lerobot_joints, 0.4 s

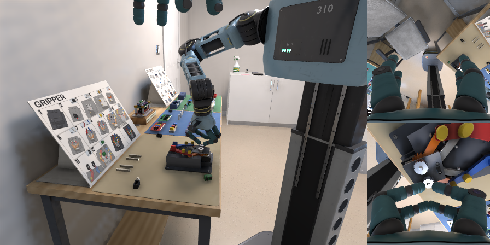R joints 51 66 -92 129 -119 82 -51, 264 -239 60, -18 -10 -98, 47 -88 0, 9, tips 19 -12 109, 19 13 109, -19 5 106, -19 -5 106. L joints 113 10 -92 49 -74 106 -49, 563 86 448, 0 0 -100, 0 -100 0, 112, tips 19 66 131, 19 -66 131, -19 -66 131, -19 66 131. Torso joints 785. Base. Camera 695 350 401, -47 -82 -33, -87 50 0
{"right_j1.pos": 51.3, "right_j2.pos": 65.8, "right_j3.pos": -91.5, "right_j4.pos": 128.7, "right_j5.pos": -119.2, "right_j6.pos": 81.6, "right_j7.pos": -50.9, "right_grip.pos": 8, "right_thumb_x.pos": 18.6, "right_thumb_y.pos": -12.5, "right_thumb_z.pos": 109.3, "right_index_x.pos": 18.6, "right_index_y.pos": 12.7, "right_index_z.pos": 109.5, "right_middle_x.pos": -18.6, "right_middle_y.pos": 4.7, "right_middle_z.pos": 106.0, "right_ring_x.pos": -18.6, "right_ring_y.pos": -4.7, "right_ring_z.pos": 106.0, "left_j1.pos": 112.9, "left_j2.pos": 10.2, "left_j3.pos": -91.9, "left_j4.pos": 49.2, "left_j5.pos": -74.0, "left_j6.pos": 106.2, "left_j7.pos": -49.0, "left_grip.pos": 100, "left_thumb_x.pos": 18.6, "left_thumb_y.pos": 66.1, "left_thumb_z.pos": 131.0, "left_index_x.pos": 18.6, "left_index_y.pos": -66.1, "left_index_z.pos": 131.0, "left_middle_x.pos": -18.6, "left_middle_y.pos": -66.1, "left_middle_z.pos": 131.0, "left_ring_x.pos": -18.6, "left_ring_y.pos": 66.2, "left_ring_z.pos": 131.0, "t1.pos": 785.1, "forward.pos": 0.0, "left.pos": 0.0, "turn_left.pos": 0.0}

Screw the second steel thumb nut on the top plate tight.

{"right_j1.pos": 44.4, "right_j2.pos": 70.0, "right_j3.pos": -84.4, "right_j4.pos": 128.9, "right_j5.pos": -114.7, "right_j6.pos": 71.5, "right_j7.pos": -0.5, "right_grip.pos": 0, "right_thumb_x.pos": 18.6, "right_thumb_y.pos": 3.4, "right_thumb_z.pos": 95.4, "right_index_x.pos": 18.6, "right_index_y.pos": -10.2, "right_index_z.pos": 87.5, "right_middle_x.pos": -18.6, "right_middle_y.pos": -11.1, "right_middle_z.pos": 90.3, "right_ring_x.pos": -18.6, "right_ring_y.pos": 11.2, "right_ring_z.pos": 90.3, "left_j1.pos": 112.9, "left_j2.pos": 10.1, "left_j3.pos": -91.9, "left_j4.pos": 49.1, "left_j5.pos": -74.0, "left_j6.pos": 106.3, "left_j7.pos": -49.1, "left_grip.pos": 100, "left_thumb_x.pos": 18.6, "left_thumb_y.pos": 66.1, "left_thumb_z.pos": 131.0, "left_index_x.pos": 18.6, "left_index_y.pos": -66.1, "left_index_z.pos": 131.0, "left_middle_x.pos": -18.6, "left_middle_y.pos": -66.1, "left_middle_z.pos": 131.0, "left_ring_x.pos": -18.6, "left_ring_y.pos": 66.2, "left_ring_z.pos": 131.0, "t1.pos": 785.1, "forward.pos": 0.1, "left.pos": 0.0, "turn_left.pos": 0.0}
